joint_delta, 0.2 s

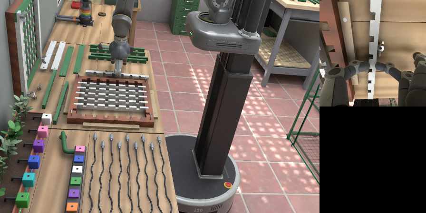R joints 2 49 -3 125 -3 8 87, 460 -45 799, 0 -4 -100, -4 -100 4, 12, tips 0 -20 158, 30 112 166, 0 16 160, -30 111 168. Torso joints 849. Base. Camera 512 1468 1600, -16 -83 -54, -99 10 13

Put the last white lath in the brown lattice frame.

R500500500500500500500488t500503499i500495504m500497498r500498501 B500500500
